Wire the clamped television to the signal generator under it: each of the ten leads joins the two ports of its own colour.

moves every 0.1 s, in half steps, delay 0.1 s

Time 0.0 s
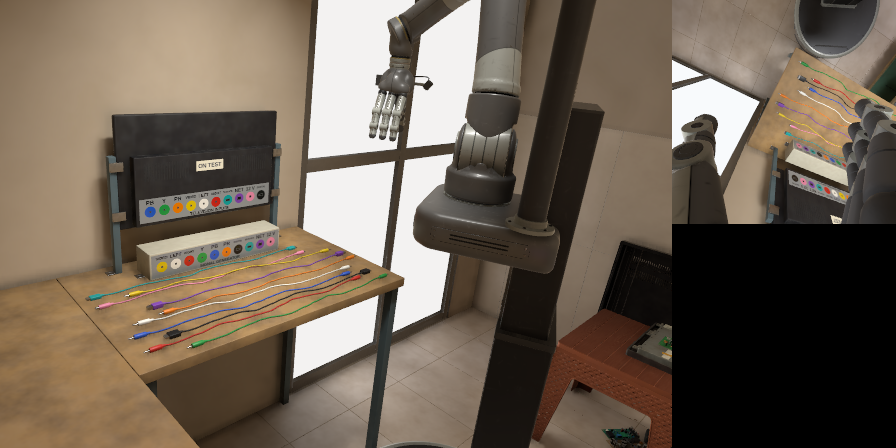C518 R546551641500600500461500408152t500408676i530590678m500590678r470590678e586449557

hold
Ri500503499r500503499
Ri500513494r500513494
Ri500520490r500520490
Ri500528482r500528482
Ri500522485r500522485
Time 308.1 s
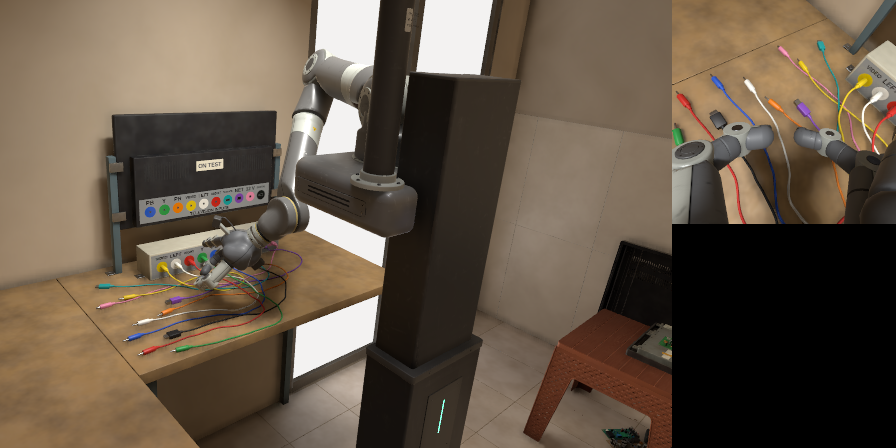C518 R427638540426567503495490599021t500477658i530625657m500521660r470623658e494514598

R534524412504470498500e459534483
R540524414504470498500
R539524418502470497500
R536524426502472497500
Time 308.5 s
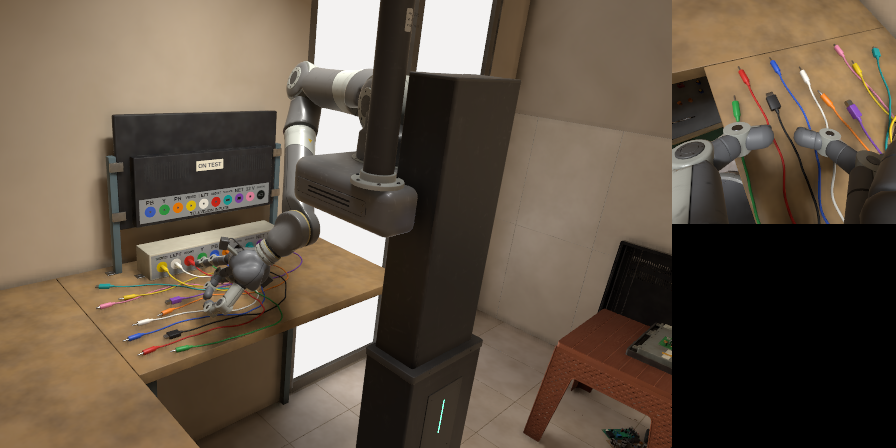C518 R435644520428568488472487595021t500477658i530625657m500521660r470623658e484522594

R528526439502476497500
R515526455503482499500
R506516476501490498500e478514483
Re487496491
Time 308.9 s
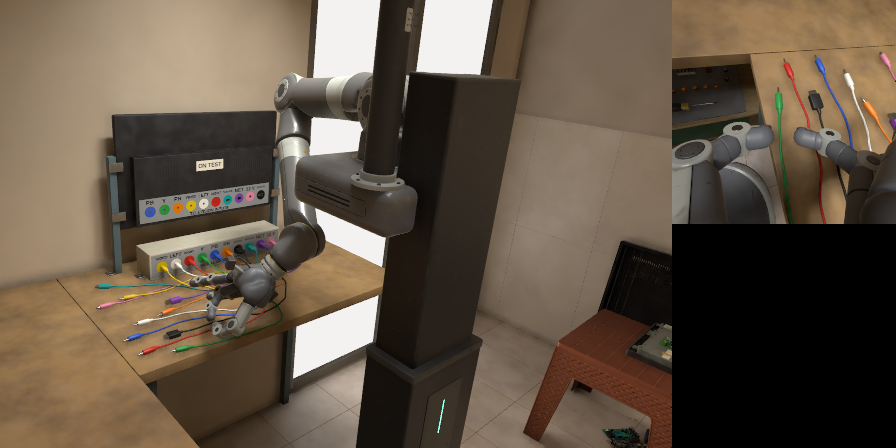C518 R441649507431570479457485589021t500477658i530625657m500521660r470623658e477529590

hold
hold
R474516492500498500500
R450530484
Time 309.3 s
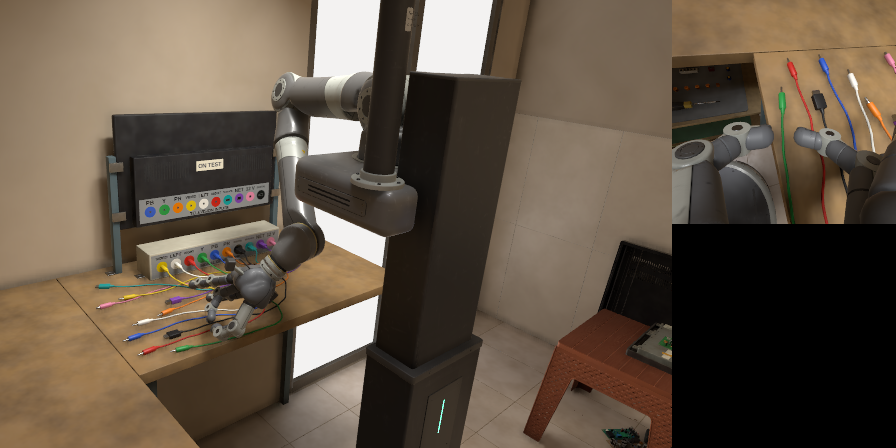C518 R440650507432570478456486589021t500477658i530625657m500521660r470623658e476529589

R450534482500498500500
R459532485500498500500
R472528491
R480522494
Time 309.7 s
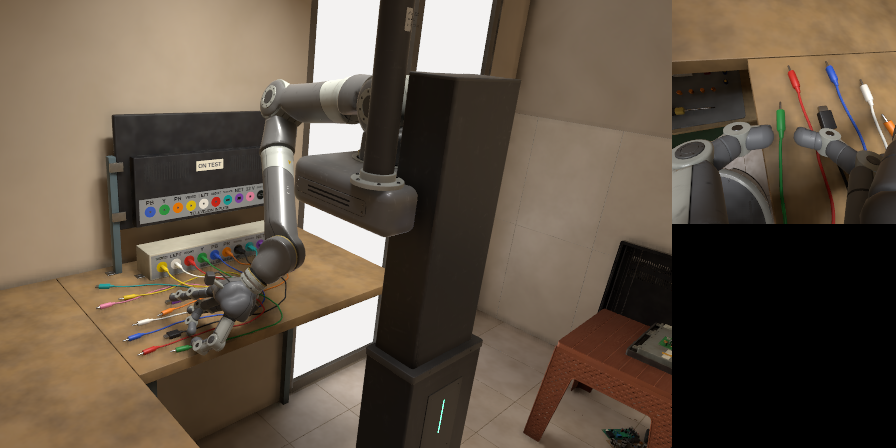C518 R430657503432570477455486588021t500477658i530625657m500521660r470623658e470534584

R491514496
hold
hold
hold
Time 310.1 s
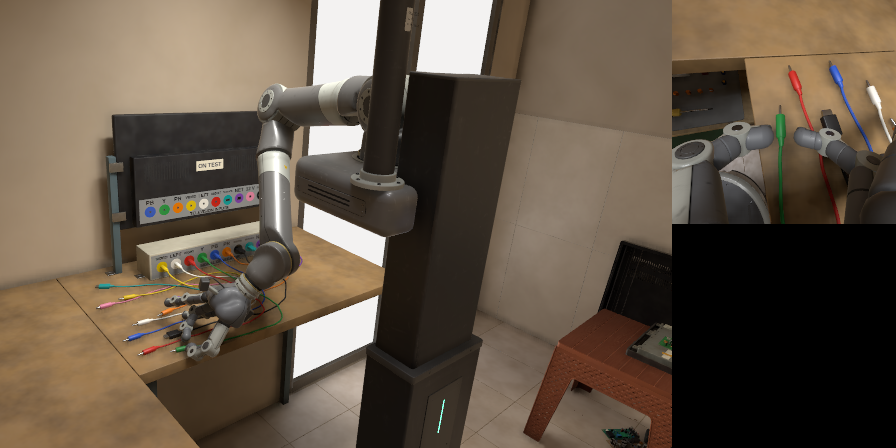C518 R428660503432570477455486588021t500477658i530625657m500521660r470623658e468536582

R499506502t500502500m500496500r500502498
R499512502t500503500m500495500
Rt500504500m500495500
Rm500495500
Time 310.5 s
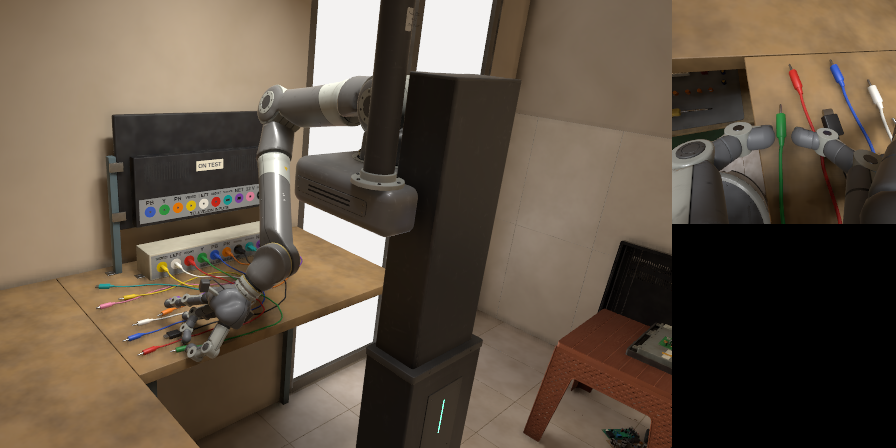C518 R428661503432570477455485588016t500478657i530625657m500517660r470623658e468537582

Rt500503501m500495500
Rt500503501m500495500
Rt500504501m500495500
Rt500504500m500495500
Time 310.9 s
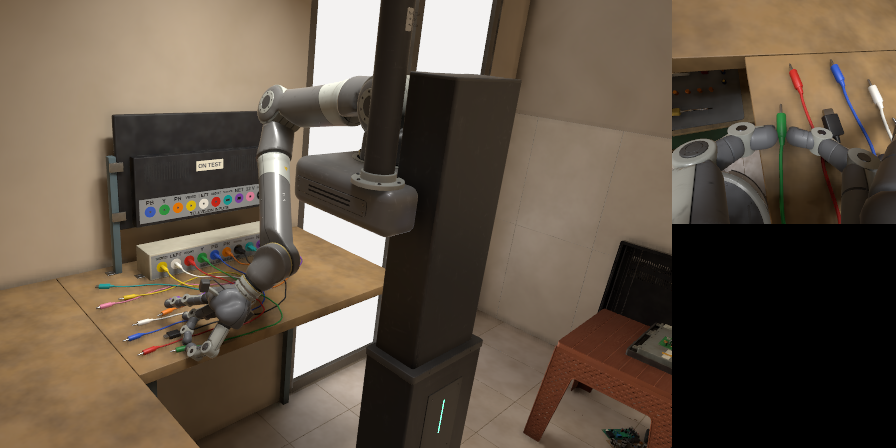C518 R428661503432570477455485588007t500481658i530625657m500512660r470623658e468537582

R498506503500500500500t500504500m500495500
Rt500504498i500499501m500493496r500501499
Rt500512493i500495504m500480486r500498502
Rt500520487i500493506m500469476r500494505
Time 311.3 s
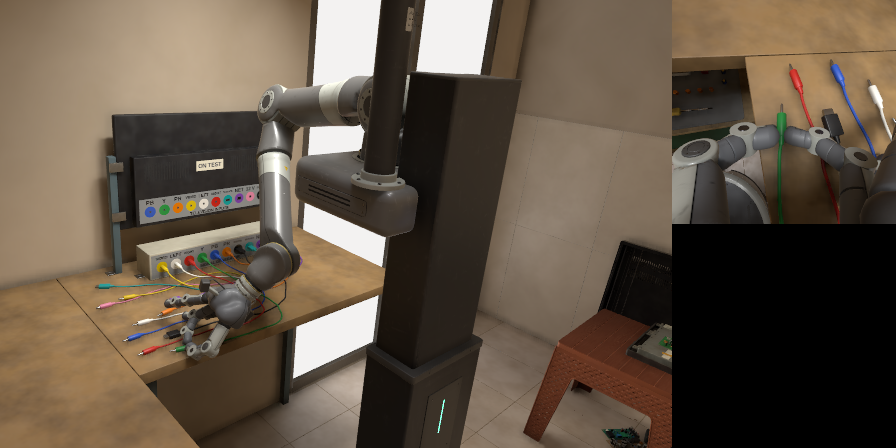C518 R428661503432570477455485588004t500483658i530624657m500510661r470623658e468537582

Rt500523485i500493506m500466472r500490508
Ri500492506
R499508502i500492506
Rt500523484i500508493m500465471r500506495
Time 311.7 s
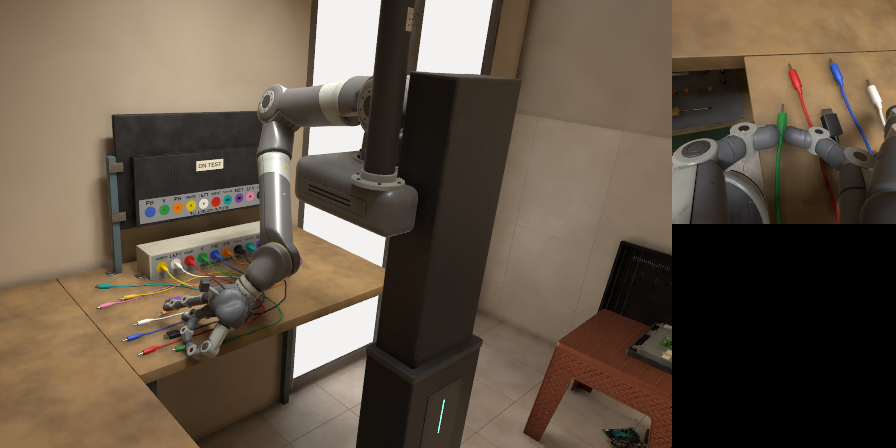C518 R428661503432570477455485588004t500483659i530615665m500510661r470620661e468537582

Ri500512490
hold
hold
hold
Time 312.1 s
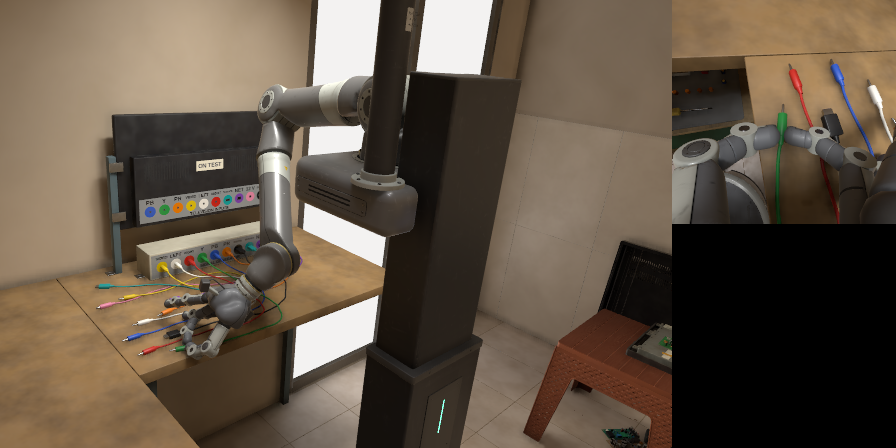C518 R428661503432570477455485588004t500483658i530625657m500510661r470624658e468537582

hold
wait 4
R496492509e496484499
R494476520501504498500
R488464533498514499500
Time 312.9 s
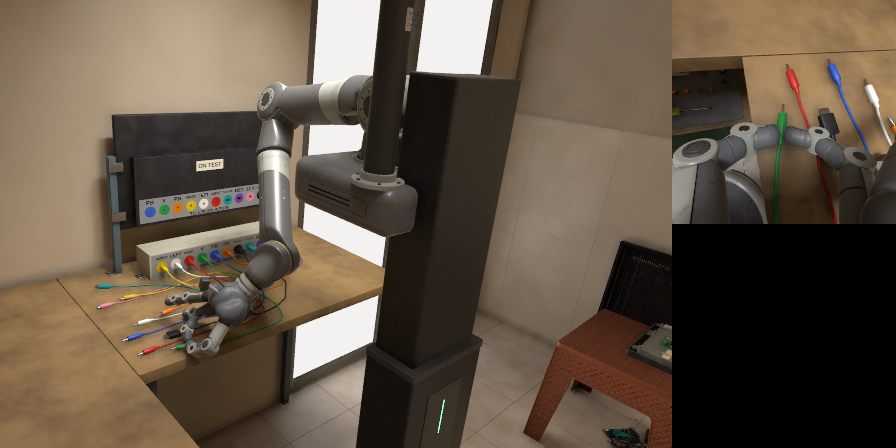C518 R427659504432570477455485588003t500483659i530626656m500510661r470624657e468535582

R485460548497526501500
R481460562497532501500
R475460572496534499500
R473462578496532499500
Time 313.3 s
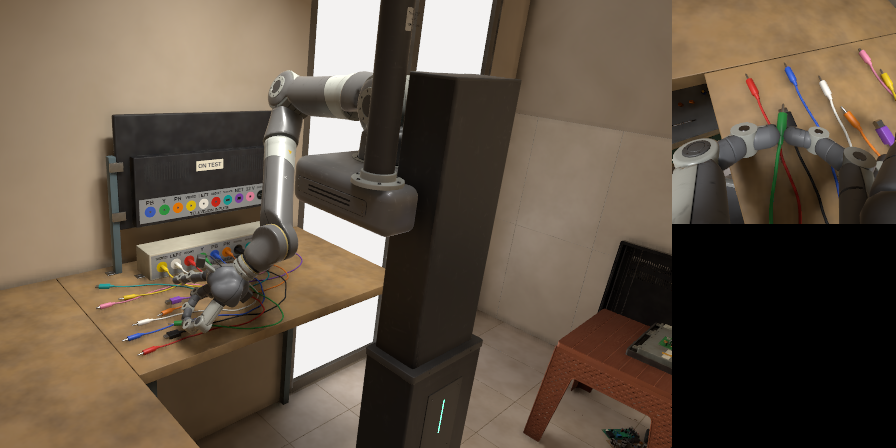C518 R423650516430570489474488596003t500483659i530626656m500510662r470624657e474528587

R474462581498532499500e527458520
R474462581498532499500e528458516
R472464582497532501500e529462514
R473464582497532501500e526458512
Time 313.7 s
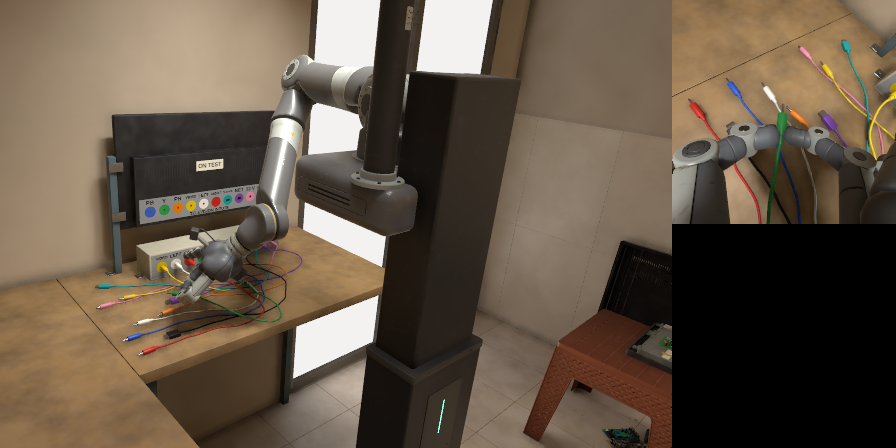C518 R417642535429571505498491600003t500483659i530626656m500510662r470624657e481519593

R472462582497532501500e523460508
R474462581497532501500e520456506
R474462581497532501500
R472460582499530502500
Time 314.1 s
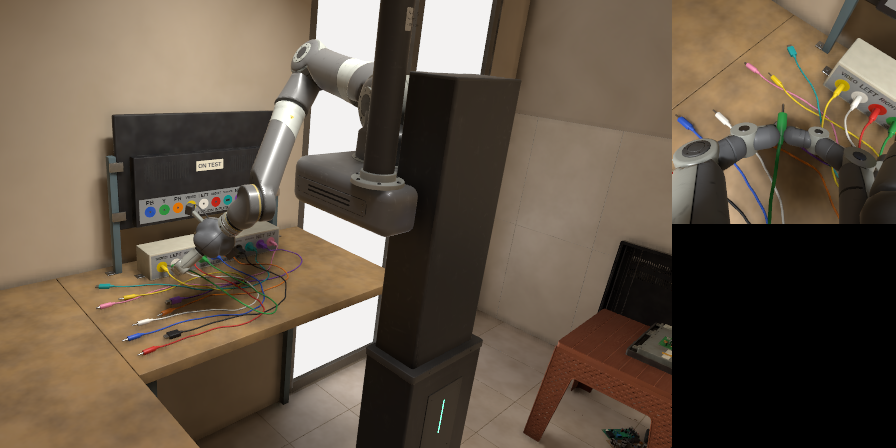C518 R411633553433571520523494597003t500483659i530626656m500510662r470624657e487509595

R472460582499530502500
R474460581496532502500
R472460580496532502500
R471462581499532502500
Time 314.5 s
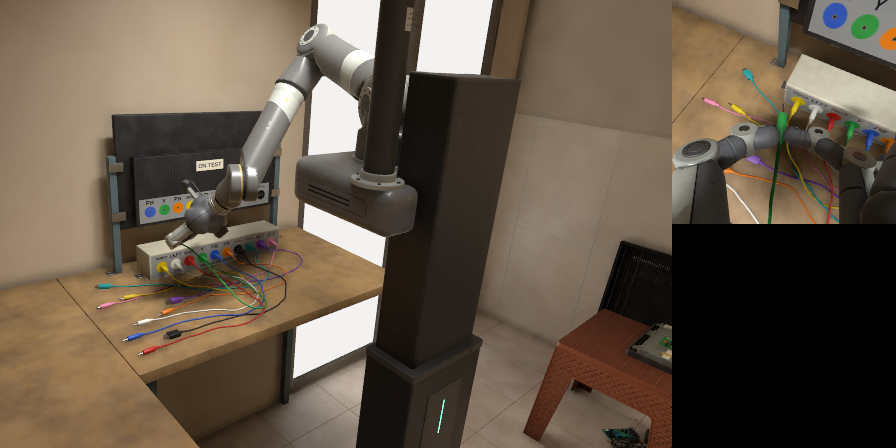C518 R406625572438571534545497589003t500483659i530626656m500510662r470624657e490499594

R472466580499532502500
R471472574499532502500
R471478567499530502500e487492491
R471488555499522502500
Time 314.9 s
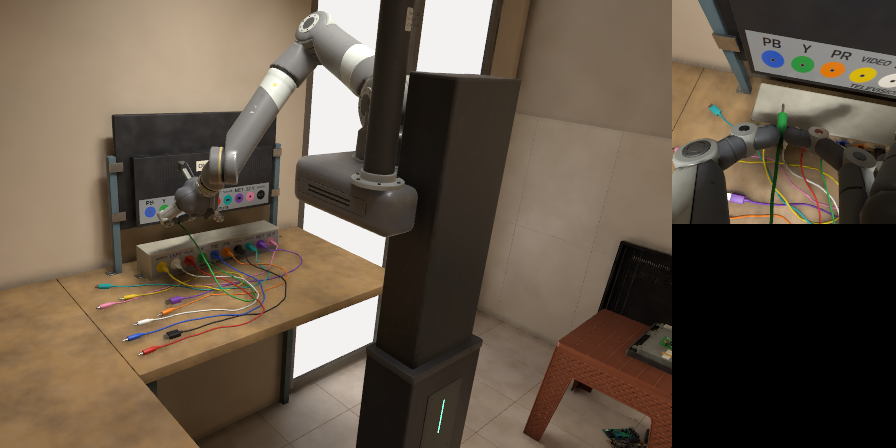C518 R399617590447571547566499575003t500483659i530626656m500510662r470624657e489492592

R477496542499514502500
R487498523
R496500507
hold
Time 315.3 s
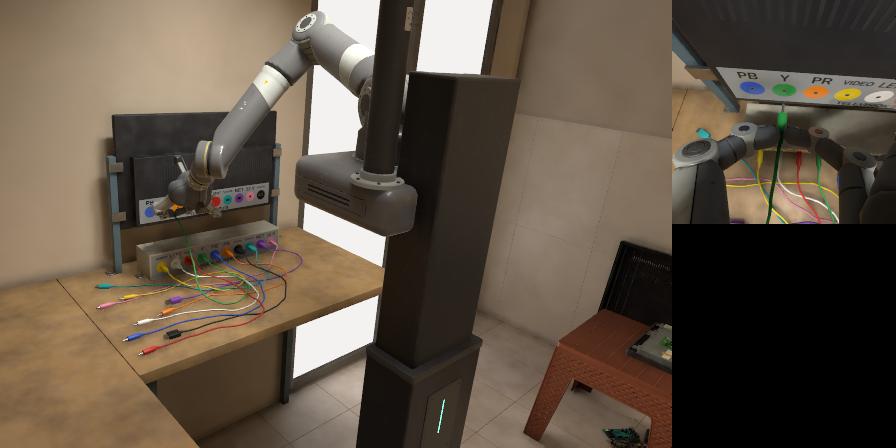C518 R395617598451571551572500569003t500483659i530626656m500510662r470624657e487493591

hold
hold
hold
R496500507
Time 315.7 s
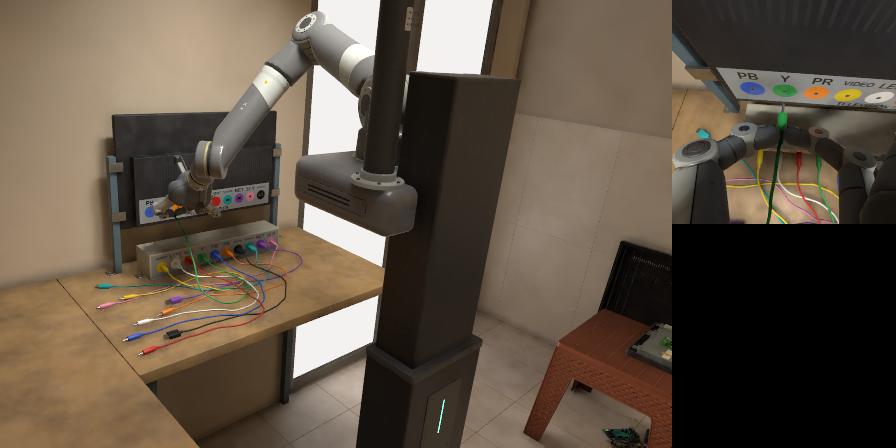C518 R395617598451571551572500569003t500483659i530626656m500510662r470624657e487493591

R488502514
R488502514
R490500512
R492498509
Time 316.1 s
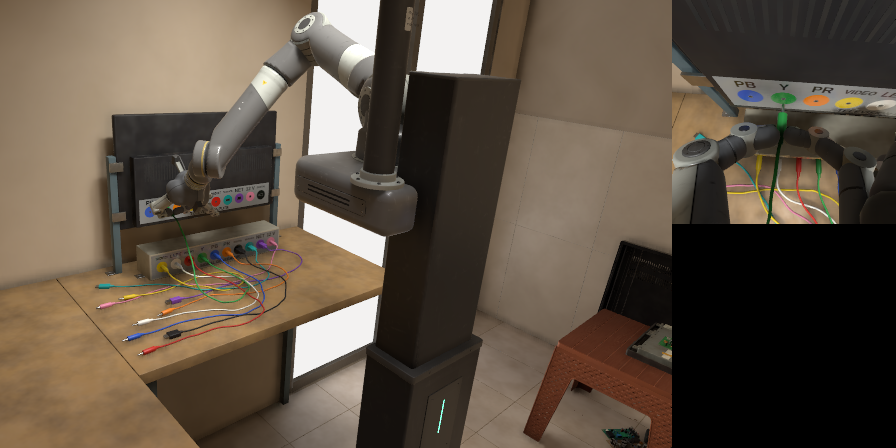C518 R393617600451571551572500569003t500483659i530626656m500510662r470624657e486493591

R494500506
R496500507
R497500505
hold
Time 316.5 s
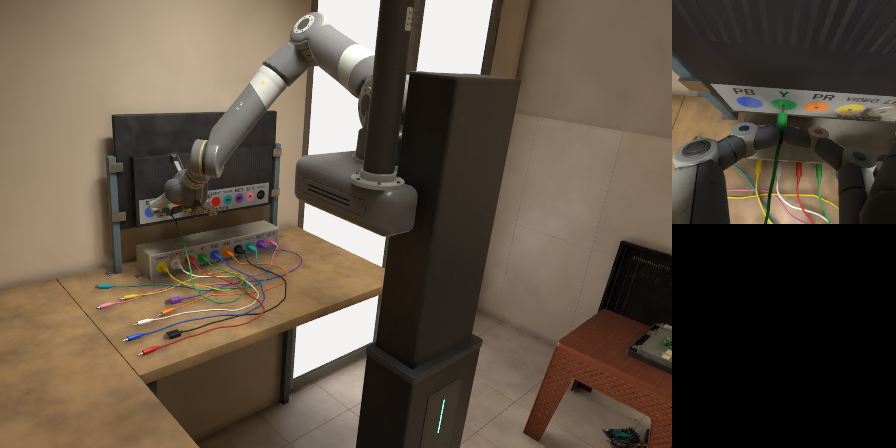C518 R392617602451571551572500569003t500483659i530626656m500509661r470624657e486493590

hold
R499500502
hold
R497500505
R492498509
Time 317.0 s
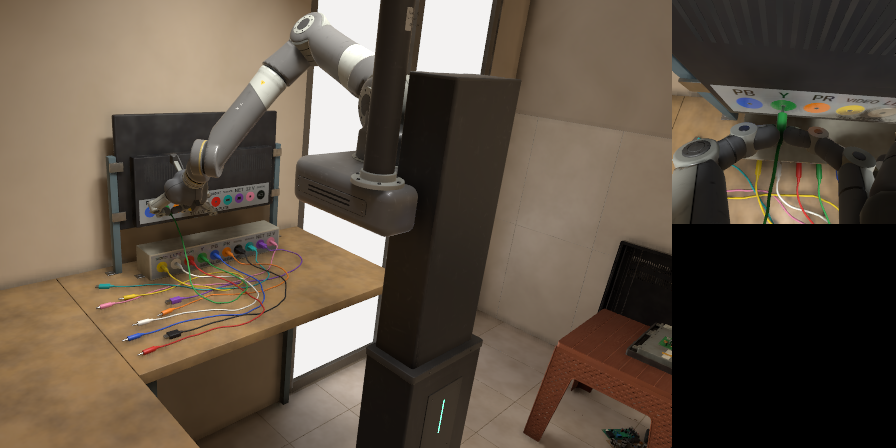C518 R391617602451571551572500569003t500483659i530626656m500509661r470624657e486493590

R491498511
R492500509
hold
R495500508
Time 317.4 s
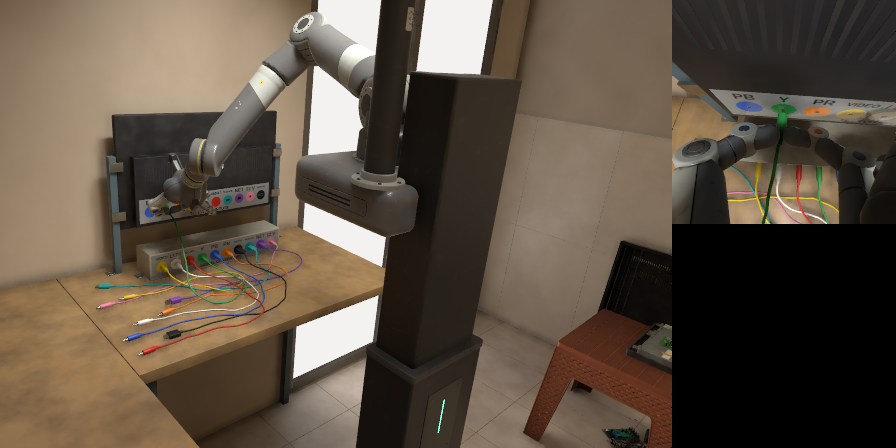C518 R391617602451571551572500569003t500483659i530626656m500509661r470624657e485493590

hold
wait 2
R497498505t500512492m500480487r500501499
R501498503t500500501m500499500r500501500
R502500501500500500500t500498500m500501500
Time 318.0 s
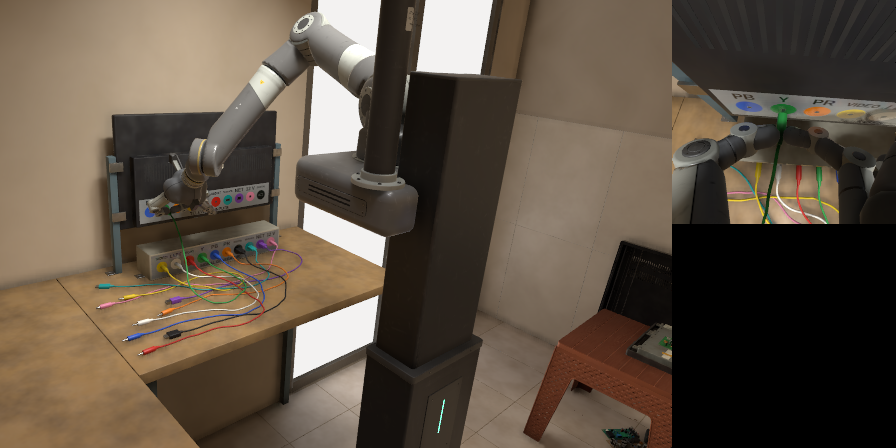C518 R391617602451571551572500569003t500483659i530626656m500509661r470624657e485493590

Rt500497500m500503500
R506504494505504503500t500496500m500505500
R509506487511506509500t500495499m500508499
R508508484512508510500t500498499i500499501
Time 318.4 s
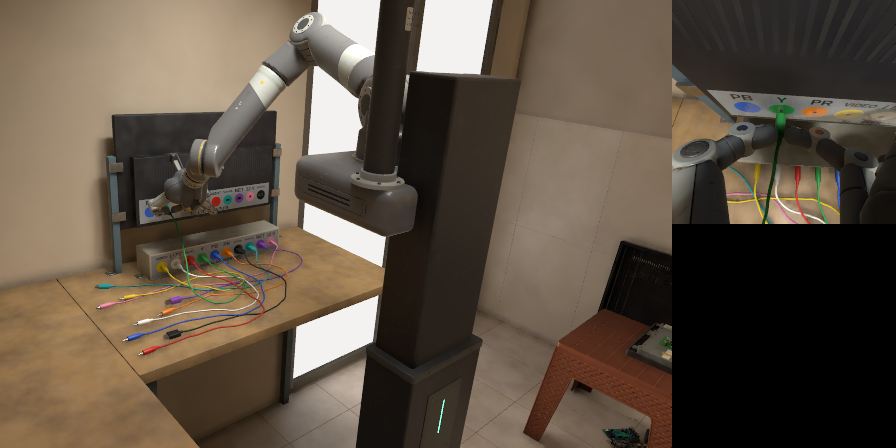C518 R391617602451570552573500568008t500480659i530626656m500511661r470625657e485494590

R508508488512508510500t500501499m500504499
Rm500501500
hold
Rt500502500
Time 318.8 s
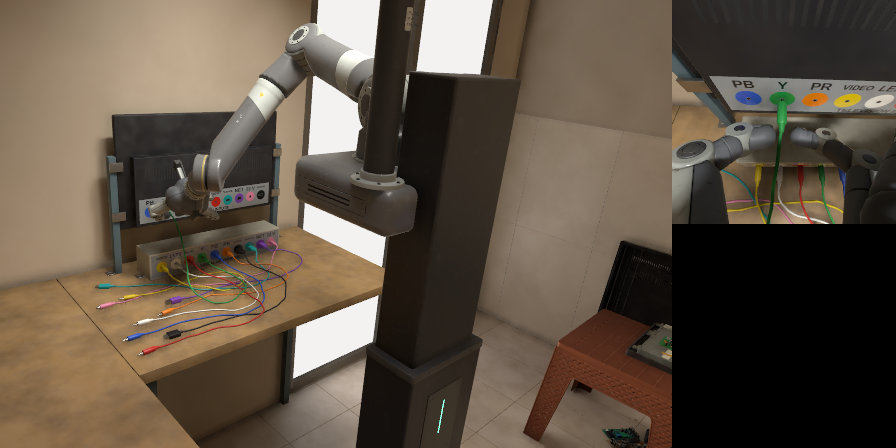C518 R393618600449562560576500565015t500479658i530625657m500517660r470625657e483500591

hold
Rt500505500m500495500
Rt500505500
Rm500494500
Rt500504500m500494500
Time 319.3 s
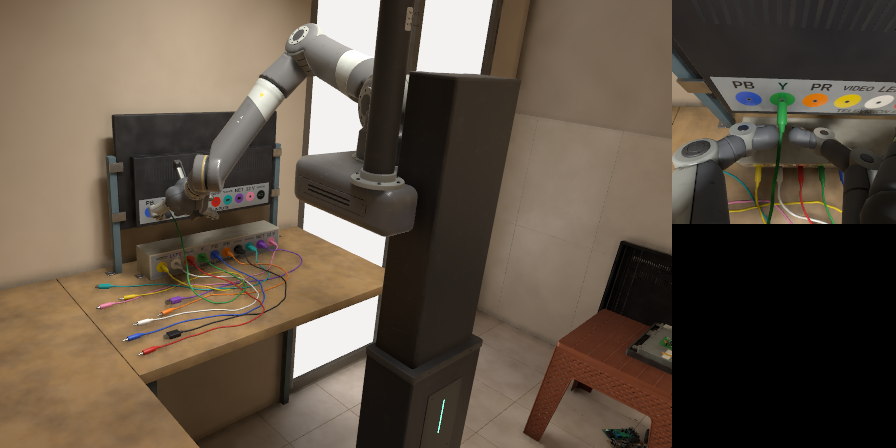C518 R393618600449562560576500565007t500483658i530625657m500514661r470625657e483500591

Rt500504500m500494500
R500500500t500504499m500494499
Rt500505499m500494499
R494500506t500502499m500494499
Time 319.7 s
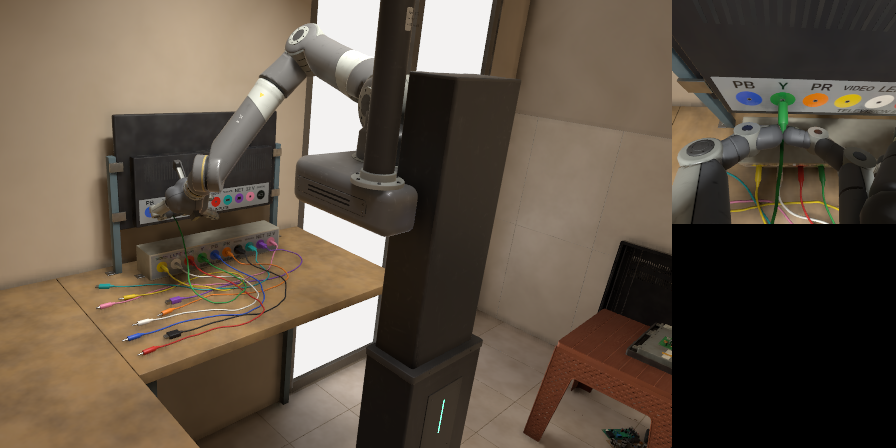C518 R393618600449562560576500565000t500486659i530625657m500509661r470625657e483500591

R490500512t500508494i500497503m500486491r500497503e502510504
R486498517t500516489i500493506m500474481r500494505e503506502
R483500522t500522484i500493506m500467472r500493506
R481498526i500492506r500492506
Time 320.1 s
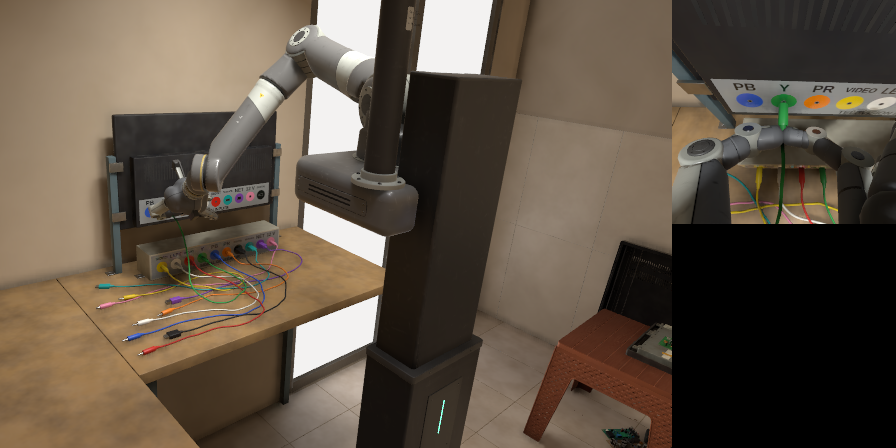C518 R392618601449562559576500565000t500488657i530623659m500507660r470622659e483501591

R483498522t500520487i500492506m500468475r500492506
R482498524i500492506r500492506
Ri500492505r500492505
R483498522502502501500i500492505m500468476r500492505
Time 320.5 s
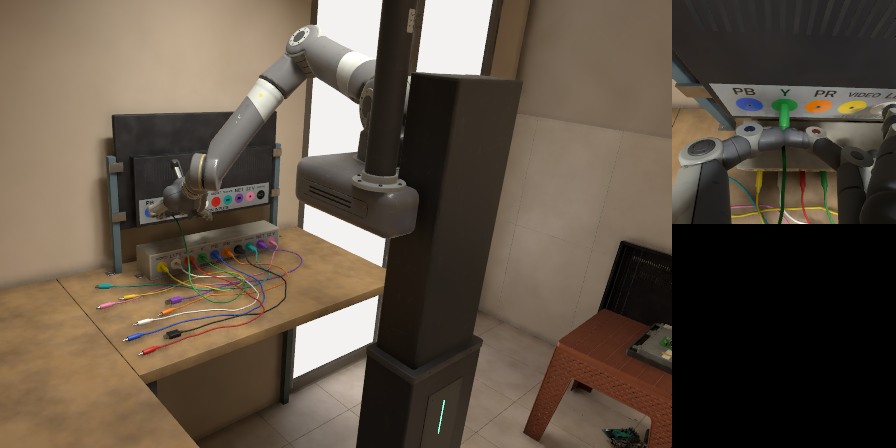C518 R391619601449562559576500565000t500489656i530613666m500507658r470613666e483501591

Ri500492505r500492505
Ri500492505r500492505
R486498522t500519488i500493504m500469476r500493504
R494498513t500512492i500502499m500478484r500502499
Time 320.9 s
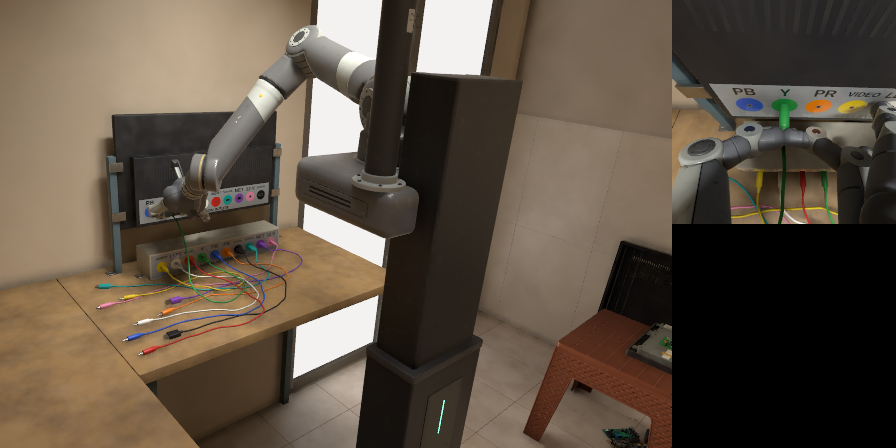C518 R391619601449562559576500565000t500489656i530604672m500507658r470604672e483501591

R502498504t500499499i500514491m500498496r500514491
R503498502t500489502i500520486m500512501r500520486
R502498501t500488502i500518486m500515502r500518486
R504488498t500488502i500513490m500516502r500513490
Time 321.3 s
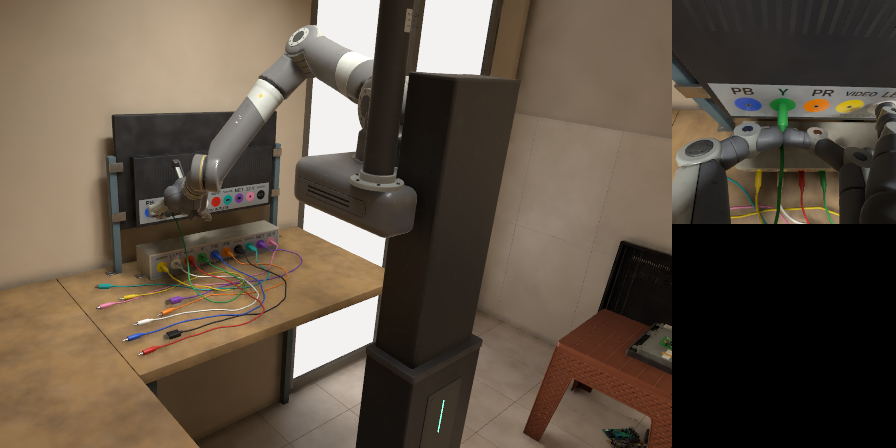C518 R391618602449562560576500565000t500486656i530612667m500509658r470612667e483501591

R508480491m500508501
R515474481t500498500m500502500
R521474471501498498500m500498500
R526478457502486497500e518474502
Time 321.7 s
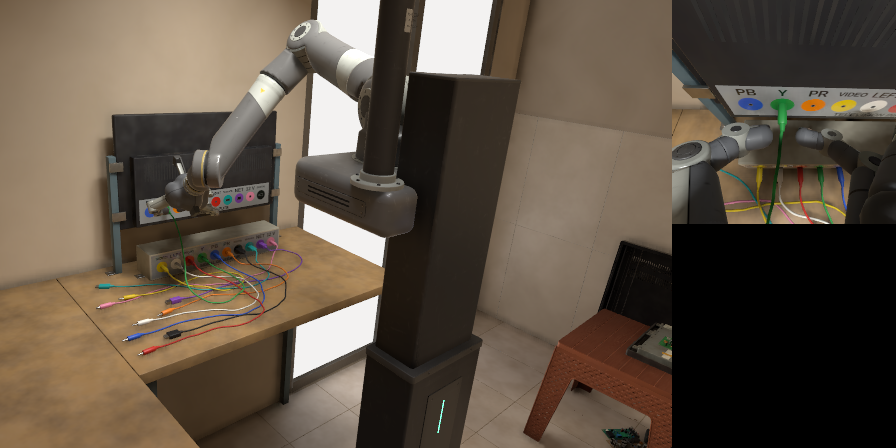C518 R393614599449562560576500565024t500475658i530625657m500523660r470625657e484497591

R527484444501472496500m500499500e529474507
R530492436501466496500e527476506
R531500427501464496500e521484504
R528508420502464494500e516494505
